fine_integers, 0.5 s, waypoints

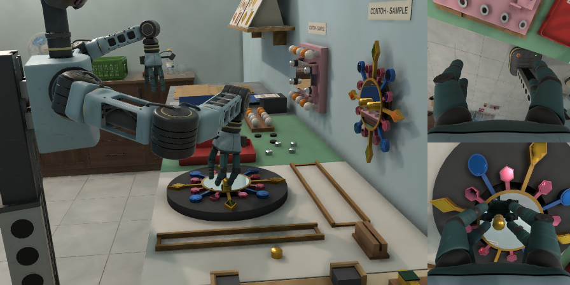R 417 -231 61, -22 0 -97, -1 100 0, 33, tips 19 -25 131, 19 24 131, -19 23 130, -19 -23 130. L 383 395 227, 0 0 -100, 0 -100 0, 112, tips 19 66 131, 19 -66 131, -19 -66 131, -19 66 131. Base. Camera 53 -1240 488, 31 90 -29, 94 -34 -4
41735,-23062,6080,157,-29172,-27,3271,1858,-2465,13085,1857,2426,13106,-1857,2257,13041,-1857,-2270,13008,38258,39465,22687,31410,-17,-24,11170,1858,6609,13105,1857,-6612,13102,-1857,-6612,13102,-1857,6611,13102,0,0,0

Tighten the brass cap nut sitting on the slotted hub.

42853,-24612,6093,16812,-24288,1917,3266,1858,-2387,13079,1857,2473,13098,-1857,2366,13052,-1857,-2470,13108,38250,39475,22694,31413,-18,-10,11170,1858,6609,13105,1857,-6612,13102,-1857,-6612,13102,-1857,6611,13103,0,-1,-1
